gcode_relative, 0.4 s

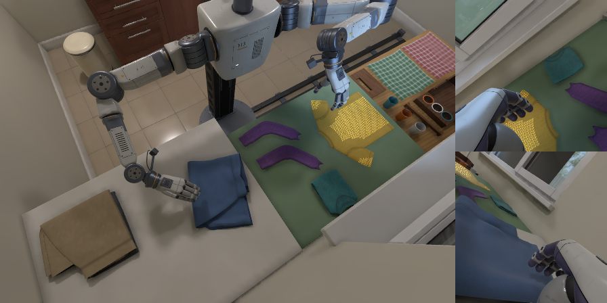R 480 -474 43, 33 34 -88, 61 63 47, 69, tips 15 5 125, 21 89 126, 4 89 125, -12 89 121, -27 91 108. L 454 164 213, 0 0 -100, -99 -14 0, 83, tips 15 2 125, 21 -96 125, 4 -96 125, -13 -96 122, -28 -97 106. Base. Camera 699 -446 914, -31 20 -93, 49 87 3

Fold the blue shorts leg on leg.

T1 G91 G1 X0.2 Y0.4 Z-0.7 A0.0 B0.0 C0.0 S68.7
